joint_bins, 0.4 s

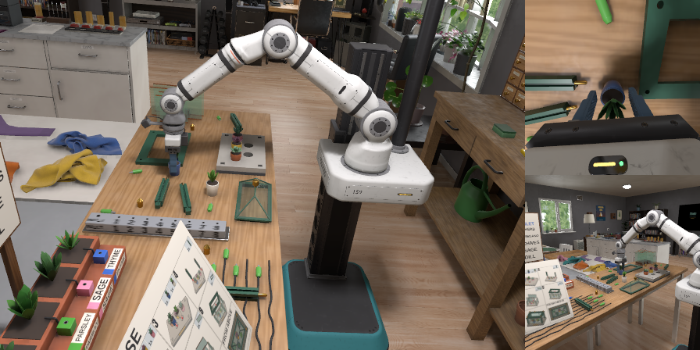R joints 90 50 80 0 49 -5, 57 -641 37, 0 -1 -100, -100 -8 0, 54. Torso joints 534. Base. Camera 1294 -432 733, -86 6 -50, 3 100 8

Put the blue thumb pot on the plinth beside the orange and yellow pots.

128 129 127 128 130 128 64 128 128 128 128
